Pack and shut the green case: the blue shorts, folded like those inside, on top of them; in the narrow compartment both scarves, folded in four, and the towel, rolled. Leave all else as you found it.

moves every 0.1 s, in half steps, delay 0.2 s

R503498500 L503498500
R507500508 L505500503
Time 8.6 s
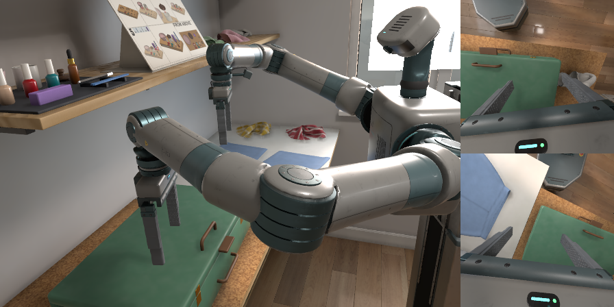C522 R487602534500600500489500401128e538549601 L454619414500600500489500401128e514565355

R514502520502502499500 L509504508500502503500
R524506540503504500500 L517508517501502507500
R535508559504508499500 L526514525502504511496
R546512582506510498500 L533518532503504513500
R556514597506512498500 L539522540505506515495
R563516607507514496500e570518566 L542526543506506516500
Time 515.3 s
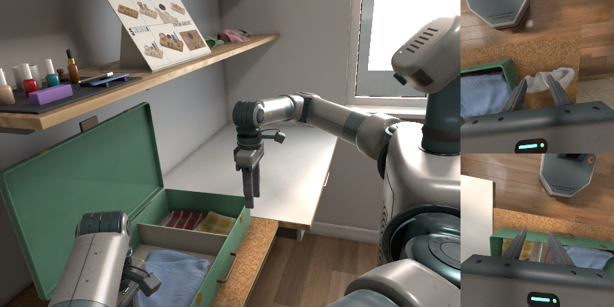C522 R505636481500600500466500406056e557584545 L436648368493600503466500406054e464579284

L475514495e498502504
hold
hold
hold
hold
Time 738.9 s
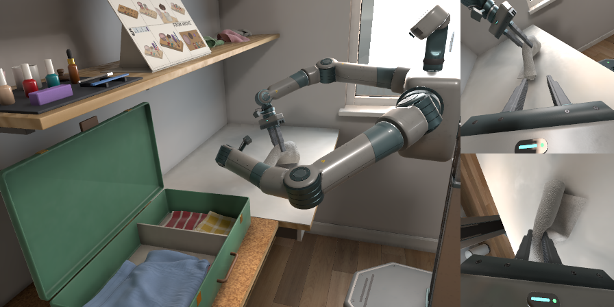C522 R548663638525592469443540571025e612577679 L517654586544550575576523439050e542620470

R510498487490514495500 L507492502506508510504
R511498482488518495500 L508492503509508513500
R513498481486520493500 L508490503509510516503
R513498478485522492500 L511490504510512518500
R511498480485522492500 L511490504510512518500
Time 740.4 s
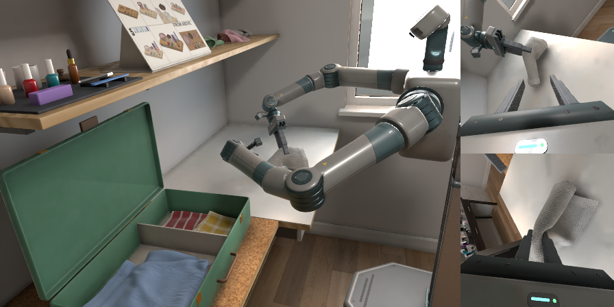C522 R552662627518575436478566572025e619586689 L521652588543551575551555433067e543622470

R505498475480522496500 L515496508510508521500
R503498476482522497500 L513498510510506521503
R503496476480522498500 L513498510510506521500
R502496477480522498500 L512498511510506523500
R502496477480522498500 L509498511510508523500
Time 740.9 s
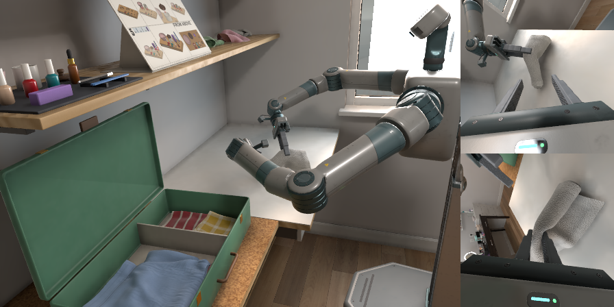C522 R552662622509566425491575565025e624591693 L524652590539552576538566435075e544622468

R499496477479520500500 L508498512508508525505
R499498477479520500500 L506502513507508523500
R498496476477520501500 L506502516507508523500
R499498477477520501500 L504504517507508523500
R497496479479520503500 L504504517505506525505
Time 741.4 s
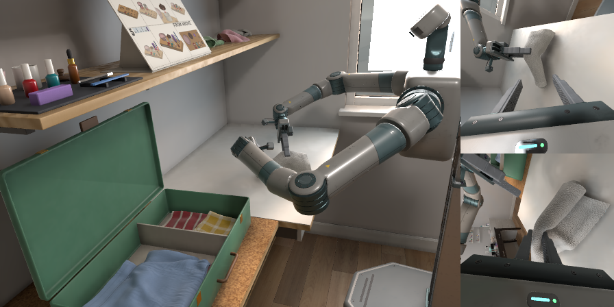C522 R552662617499555416500584555025e630597697 L525652592534554577523574437080e545623467

R497496479479520503500 L506506516505506525500
R496496480479520503500 L506506516505506525500
R497496479479520503500 L503506516505508522500
R497498481481518503500 L503506516504506520500
R498498486486514502500 L503504513503506516500e495502510
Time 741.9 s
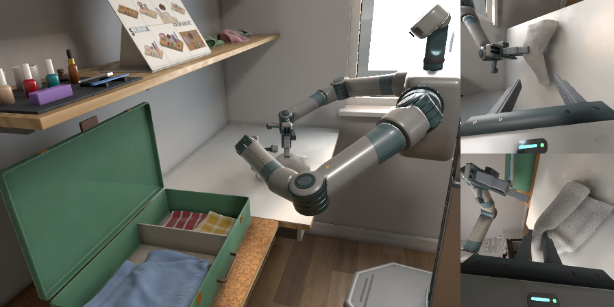C522 R551662613486542410505591542025e636605700 L525654595529556578508579440085e545624468

R499498490489510502500 L503504510503504513500e495500507
hold
R500496497
hold
hold
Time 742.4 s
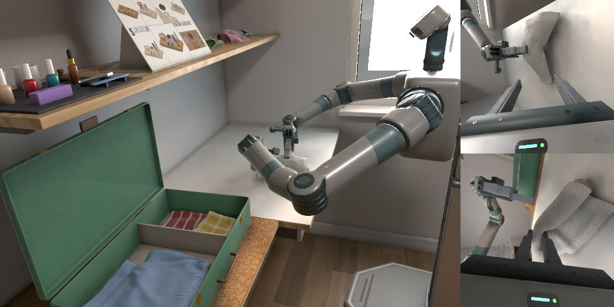C522 R550662610479534409508594533025e640612702 L525655598526557578498581441085e545624469

hold
L501502502502500499500
L501508504500502497500
L501518510502504493500
L502526514501506489500
L503534519501506486500
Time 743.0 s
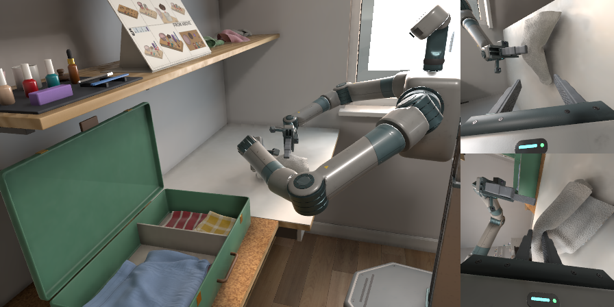C522 R550662610478534408508594533025e641612702 L525656598527556578498581442085e545625469

L505538522500508484496
L507538526500508484500
L508536528501508483494
L509532532501508483500
L510530533503508485500
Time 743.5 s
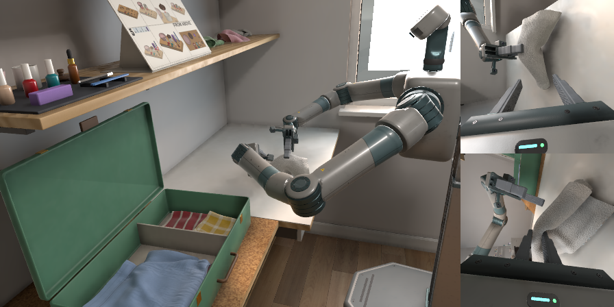C522 R550662610478534408508594533025e641612702 L525663602537553577504582442079e544630476

L511528535501508486500
L514528535501506489497
L520526538501504492500
L524524540
L528520545
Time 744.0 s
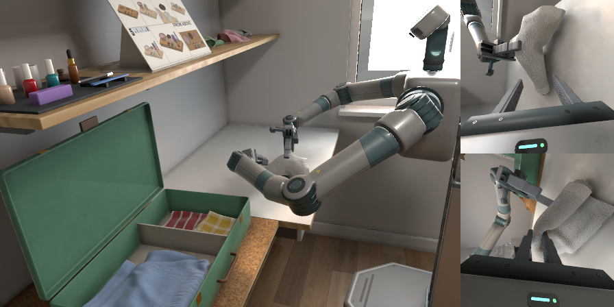C522 R550662610478534408508594533025e641612702 L527669609546547575509582443076e544635486

L528516545500500500496
L528510545
L524508540
L519504534
L514502525e495500522
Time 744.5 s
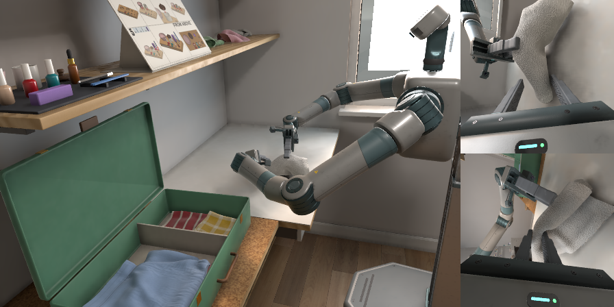C522 R550662611478534408508594533025e641612702 L532673617547547575510582443072e544639493

hold
hold
hold
L503498500
hold
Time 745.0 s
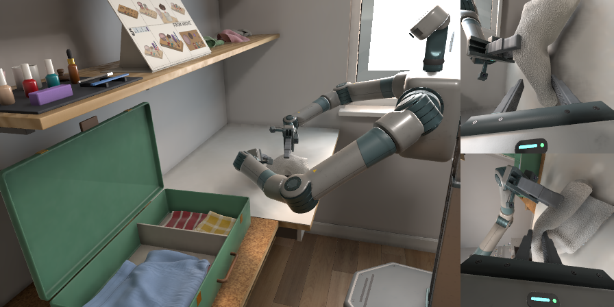C522 R550662611478534408508594533025e641612702 L534674621547547575510582443072e544640496

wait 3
L502498499
hold
hold
L503500500500500500497
L503500500500500500494
L504500502
L505500503500500500495
L505502503
L507502505498500501495
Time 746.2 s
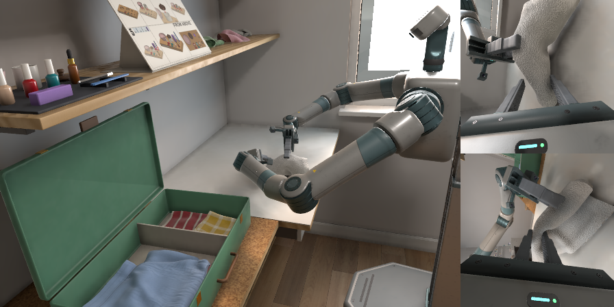C522 R550662611478534408508594533025e641612702 L534674621547547575510582443067e544640496

L505504503
L505504503498502501492
L506504500
L506504500500500500492
L504504499
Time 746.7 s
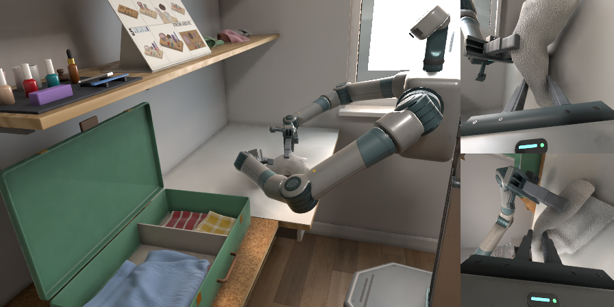C522 R550662611478534408508594533025e641612702 L535675622547547575510581442049e544640497

L504504499500500500492
hold
L503502500500500500492
hold
hold
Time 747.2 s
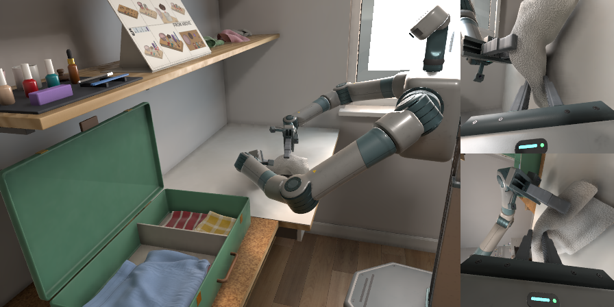C522 R550662611478534408508594533025e641612702 L535676622547547574509581442033e544640497

hold
hold
R502498499 L502498499500500503500
R502500499 L500496497498502504500
R502500496500502500500 L497496497495502507500
R502502496500504500500 L497494497492504509500
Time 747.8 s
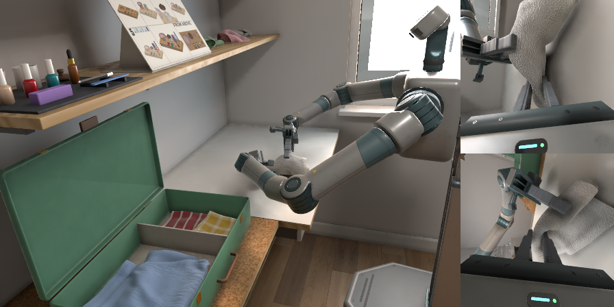C522 R550662611478534408508594533025e641612702 L535676622547548574509581442025e544641497

R500504494 L495492497491504511500
R500504494500504500500 L495490497490506513500
R500504494500504500500 L495492497489506515500
R500504494500506500500 L495492497487506516500
R500504494 L493492498487504516500
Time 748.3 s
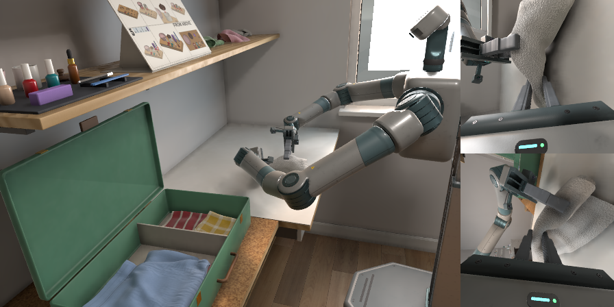C522 R550663610476534409508594533025e641613702 L534676622546554570502578438025e542637498

R500504494500506500500 L495492497487504516500
R499504493 L495492497487506516500
R499504493500504500500 L493492495487506516500
R499504493500504500500 L495492497489506515500
R500504494500504500500 L495494497489506515500
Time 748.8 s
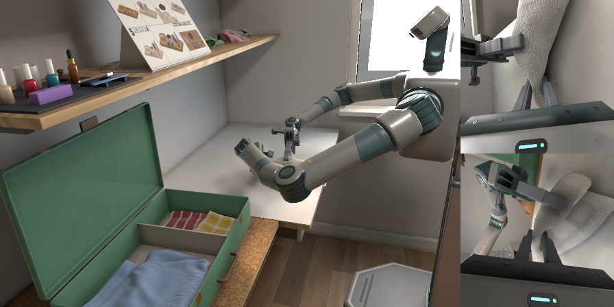C522 R550664609473534410510594533025e642613702 L532674621542565564492573432025e539632500

R500504494500506500500 L495494497487504516500
R500504494 L497494497487504516500
R499504493500504500500 L497494497487504516500
R499502493500504500500 L497494497487504516500
R499502493500504500500 L497494497486504515500
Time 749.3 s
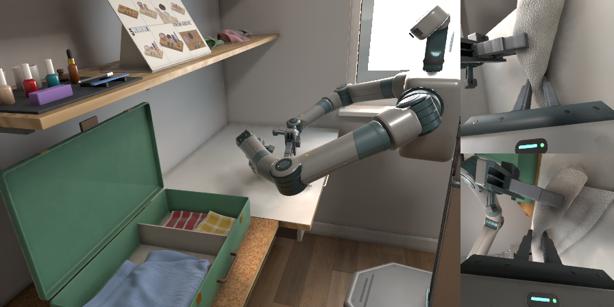C522 R549665608471534411511594532025e642614702 L531674621537574557482565426025e537627502

R499502493500504500500 L496494498486502515500
R500504494500504500500 L499494498486502515500
R500504494500504500500 L497494500486502515500
R500504494500504500500 L497496500486502515500
R498502494500504500500 L496494498486502515500e491470526
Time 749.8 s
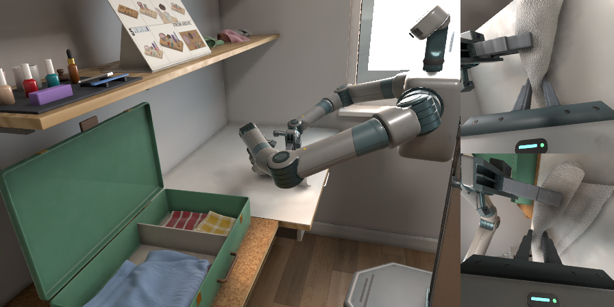C522 R549666606468534412512594532025e642615702 L530673620530582549475556421025e535622506

R498502494500504500500 L496496498486502515500
R499502493500504500500 L496494498486502515500
R499504493500504500500 L497496500486504515500
R499504493500504500500 L498494501487504516500
R499502493500504500500 L498496501487502516500
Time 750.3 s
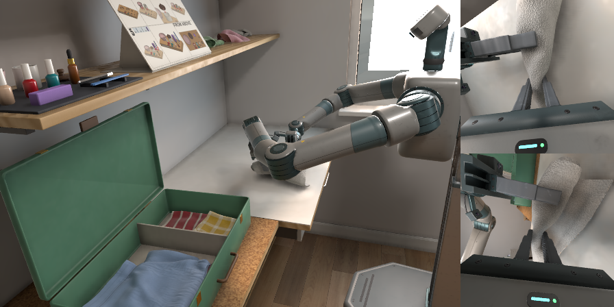C522 R548667605466534412513594532025e642615702 L529673620522589540469546417025e533617510

R500502494500504500500 L499496498488502513500
L499496498491500511500
R502500496 L499496498494502508500
hold
hold
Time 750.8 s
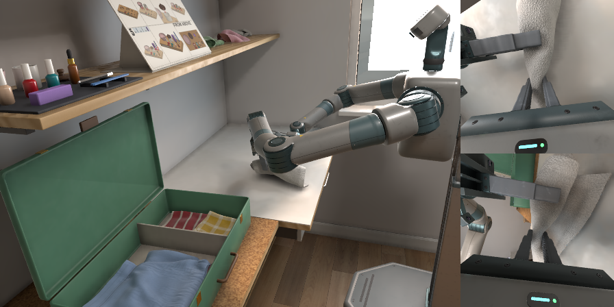C522 R547668605464534413513594531025e642616702 L529672620515593533464536414025e532613514

L502498499498500501500
hold
R502498499
hold
hold
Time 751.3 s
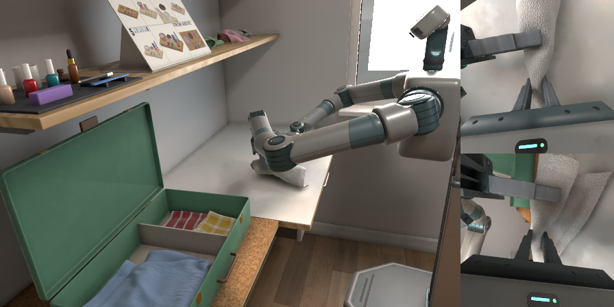C522 R547668604464534413514594531025e642616702 L529672620513594531463534414025e532612515

hold
hold
R502498496
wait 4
R502500496 L500498497
R500502494 L499500496
R498506489501500502500 L498504491
R495508485 L497508487
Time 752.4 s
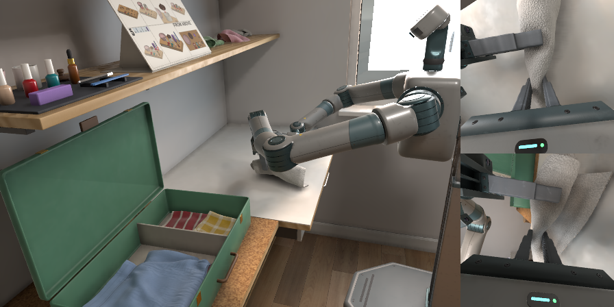C522 R547668604464534413514594531025e642616701 L529672620513594531463534414025e532612515

R494512481 L494512481
R493514480 L493512480
R495514478502502499500 L492514478
R493514477 L492514478
R495512478 L493514480500498500500
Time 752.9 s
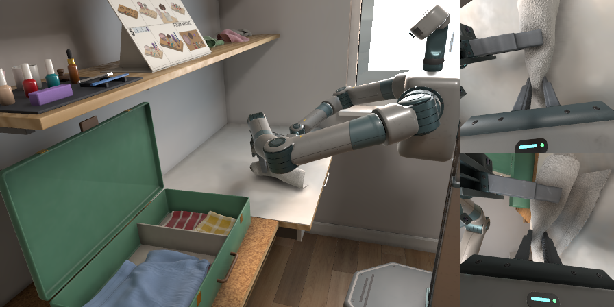C522 R546670601463534414513594532025e640618700 L527674618513594531463534414025e532613513

R494510481 L494510481
R495508485 L495508485
R498506489 L497506490
R499504493 L499504493
hold
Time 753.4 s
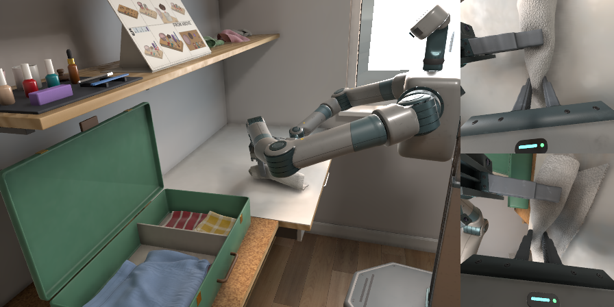C522 R545673598463535414514594532025e638619697 L526677614513594532463534413025e533614509

hold
L502498499
hold
hold
R502498499501500502510
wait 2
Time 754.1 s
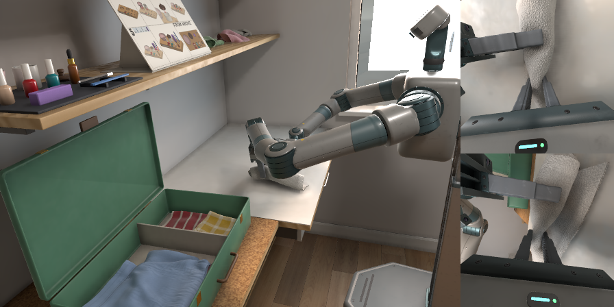C522 R544673597463535414514594532025e637620697 L525678613513594531463534413025e533615508

hold
R503498500500500500510
hold
hold
hold
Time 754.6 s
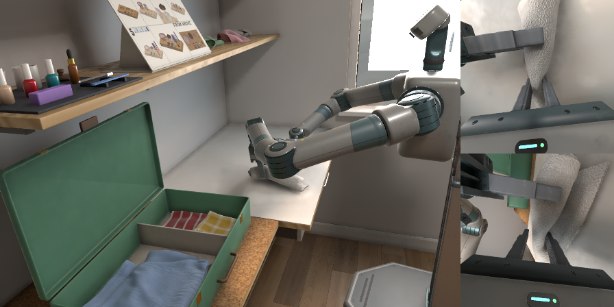C522 R544673597462535414513593533045e637619697 L525678613513594531464534413025e533615508

R502498499500500500510
hold
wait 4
R508494509500498500500
R514488522502498499503
R524478540
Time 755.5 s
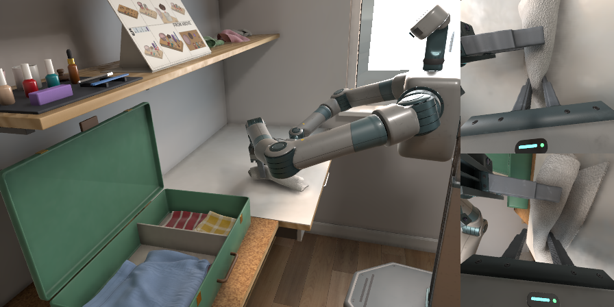C522 R544673597463535414514593533055e637619697 L525678613513594531463534413025e533615508

R531468555503498497500e529460533
R540460568506498498500
R545454574510498497503
R543458563514494504500
R539468548519490513500
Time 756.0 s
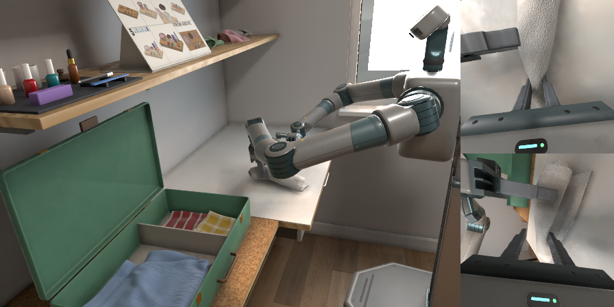C522 R549669606464538415514593535061e642614702 L525678613513594531464534413025e533615508

R533476532523486520500
R531482526525482523500
R527486522525482523500
R525486520524482525500
R524488519524482525500
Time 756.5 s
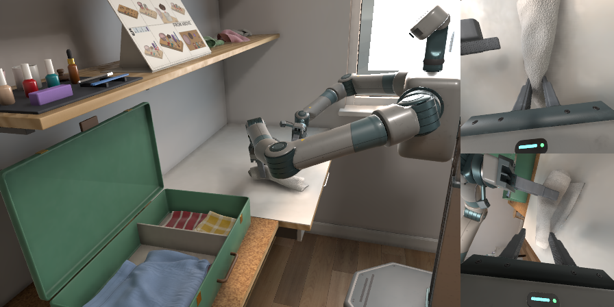C522 R556663615466546418502588548061e649603708 L525678613513594531464534413025e533615508

R523490517524482525503
R521492516524482525500
R520492514525482526500
R519492513525482526500
R518492511526482525500
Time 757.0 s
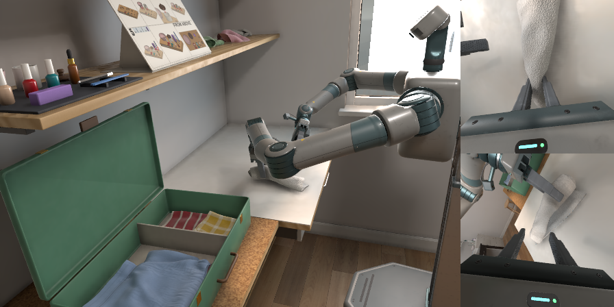C522 R560661619467553422482578560064e652596711 L525678613513594531463534413025e533615508

R518492508525482523500
R516494507524482525503
R515494505524482525500
R514494504524482525500e498466501
R513490502525480523500
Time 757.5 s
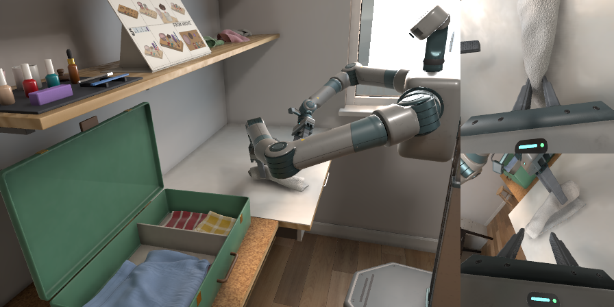C522 R563660621467560427461562569067e654590712 L525678613513594531464534413025e533615508

R513492500525480523500
R514492498525478520500
R514492498524476519500
R514490498526476518500
R515490495526476518503
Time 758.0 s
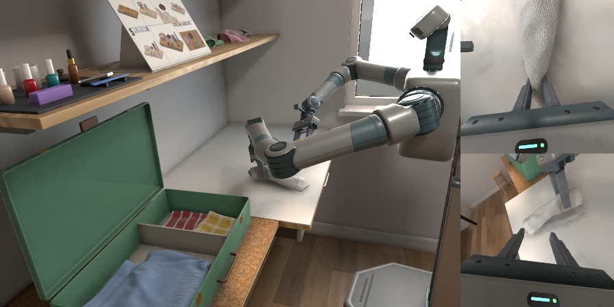C522 R566659622466566433444542571067e653582712 L525678613513594531463534413025e533615508

R515490495526476518500
R513490494526474518500
R513492494524474516500
R512492492524474516500
R512490492524476516500
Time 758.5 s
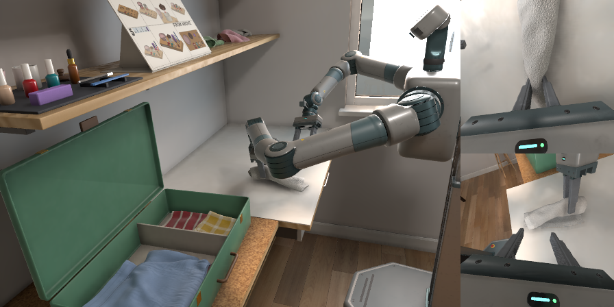C522 R568658621468573440428522565070e651575710 L525678613513594531463534413025e533615508

R512490492526476518500
R512490492526476518500
R511492491526474518500
R511492491526474518500e477462480
R509492489524474519503e479462479
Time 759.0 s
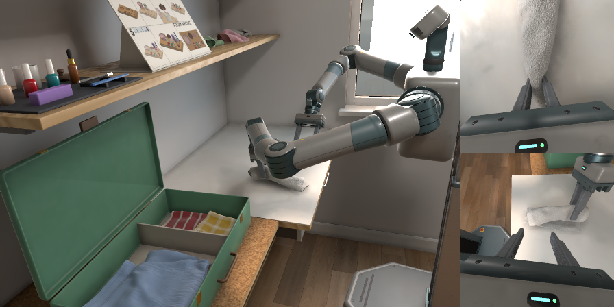C522 R570656620469579447416503554070e648567708 L525678613513594531463534413025e533615508

R508492491524476519500
R508494491524476516500
R507494489524476516500
R504494489524476516500
R504496489526474518500
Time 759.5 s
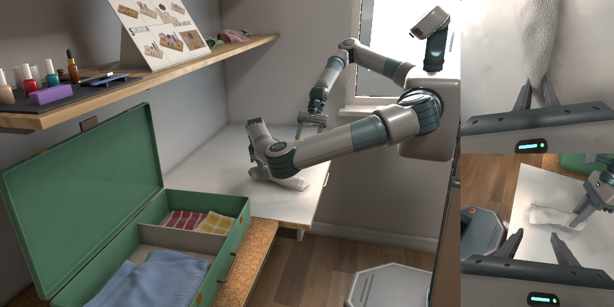C522 R571655618467583455409484538073e645559704 L525678613513594531463534413025e533615508

R502496490526474518500
R502498490524474516500
R501500489525474513503
R501500489526474509500e464470465
R501500489526472506500e461462457
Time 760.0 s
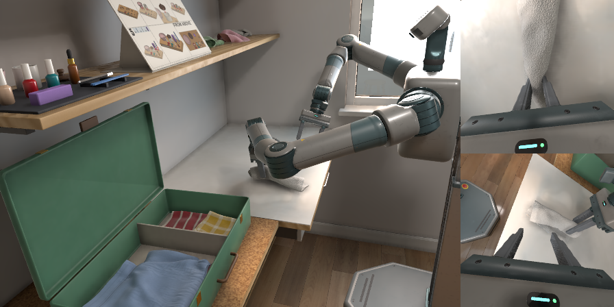C522 R572655617465586464407469518075e641554700 L525678613513594531464534413025e533615508

R500500487527472503500
R498500486527472503500
R498500486528472502500
R498502486528472502500
R497502484527472501500
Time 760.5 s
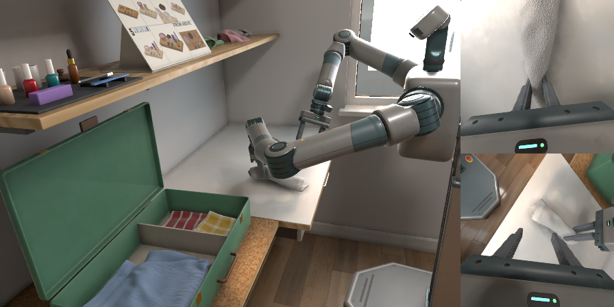C522 R571655614467590473407464494076e634548692 L525678613513594531464534413025e533615508

R494500484527472501503
R493500482528472502500
R493500482527472503500e457470434
R493500480527472503500e458472433
R493500480527472503500
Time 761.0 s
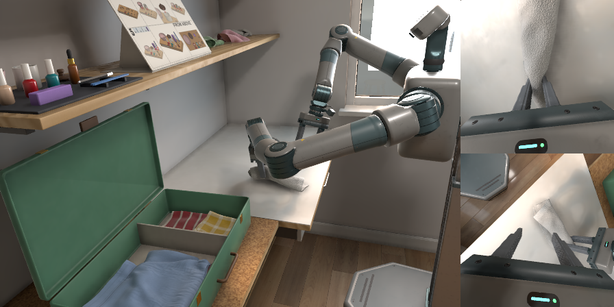C522 R570655611470594484411467469079e626541681 L525678613513594531464534413025e533615508

R493502480528472502500
R490500479528472502500
R490500479528472502500
R489500478525472502500
R490502479527474501500
